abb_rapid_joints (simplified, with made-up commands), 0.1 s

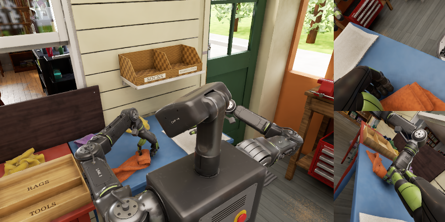R joints 13 73 -1 109 119 -68 -49, 402 -295 891, 11 30 -95, 38 87 32, 30, tips 55 104 74, 27 143 96, 4 153 102, -18 145 98, -40 123 86. L joints 86 3 -83 60 104 -79 -57, 504 -67 834, 8 19 -98, 36 91 21, 42, tips 15 -18 124, 21 -75 125, 4 -75 125, -12 -76 122, -27 -78 110. Torso joints 291. Base. Camera -309 326 1536, 75 -48 -46, -54 -84 -2
T_ROB_R: MoveAbsJ [12.7,73.4,-1.0,109.3,119.2,-68.0,-48.6], v10, fine, tool0;
T_ROB_R: g_MoveTo 29.8;
T_ROB_R: Set_thumb [55.4,103.6,74.0];
T_ROB_R: Set_index [26.6,143.3,96.4];
T_ROB_R: Set_middle [4.5,153.5,101.8];
T_ROB_R: Set_ring [-17.9,144.8,97.7];
T_ROB_R: Set_little [-40.0,122.8,85.6];
T_ROB_L: MoveAbsJ [86.2,3.3,-83.2,59.6,104.0,-79.5,-56.9], v10, fine, tool0;
T_ROB_L: g_MoveTo 42.0;
T_ROB_L: Set_thumb [15.0,-18.1,124.0];
T_ROB_L: Set_index [21.1,-74.9,125.1];
T_ROB_L: Set_middle [4.2,-75.2,125.0];
T_ROB_L: Set_ring [-12.3,-76.0,122.0];
T_ROB_L: Set_little [-27.2,-78.1,109.5];
Set_torso [291.2];
Set_base [0.0,0.0,0.0];

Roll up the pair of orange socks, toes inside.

T_ROB_R: MoveAbsJ [12.6,73.4,-0.9,109.3,119.2,-68.0,-48.6], v10, fine, tool0;
T_ROB_R: g_MoveTo 30.1;
T_ROB_R: Set_index [26.7,143.4,96.4];
T_ROB_R: Set_middle [4.5,154.0,102.0];
T_ROB_R: Set_ring [-18.0,144.9,97.5];
T_ROB_L: MoveAbsJ [85.4,3.3,-83.4,59.7,103.5,-78.8,-57.1], v80, fine, tool0;
T_ROB_L: Set_thumb [15.2,-18.0,124.0];
T_ROB_L: Set_index [21.1,-75.0,125.1];
T_ROB_L: Set_middle [4.1,-75.4,125.0];
T_ROB_L: Set_ring [-12.3,-75.9,122.0];
T_ROB_L: Set_little [-27.2,-78.0,109.5];
Set_base [0.0,-0.1,0.0];
